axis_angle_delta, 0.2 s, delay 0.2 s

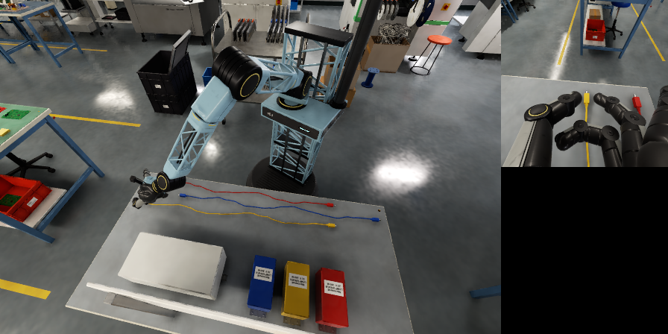R 887 -290 883, 40 -68 -62, -86 -50 0, 20, tips 0 -17 176, 30 126 156, 0 27 178, -30 -25 119. Base. Camera 946 438 1712, -48 -40 -78, -62 78 -2

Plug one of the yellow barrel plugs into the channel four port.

position: 0.7 -1.1 -2.1; rotation: -0.78 -0.38 -0.49 1.0; gripper: 2.0; thumb: 0.0 0.0 0.1; index: 0.0 0.0 0.0; middle: 0.0 0.0 0.0; ring: 0.0 0.0 0.0
base: 0.0 0.0 0.0
